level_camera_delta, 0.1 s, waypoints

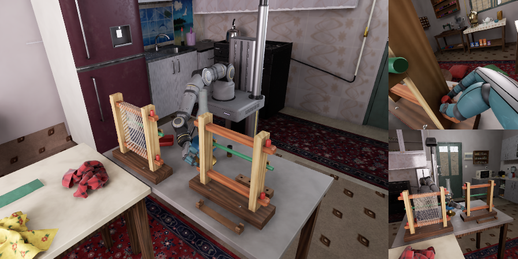R 2 624 868, 75 49 -44, -55 8 -83, 6, tips 14 25 105, 13 49 106, 6 38 52. Base. Camera 1532, -2 47 88, 100 4 0

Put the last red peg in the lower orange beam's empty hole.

R500501500500500500505t500497500i500504500m500499500 B500499500
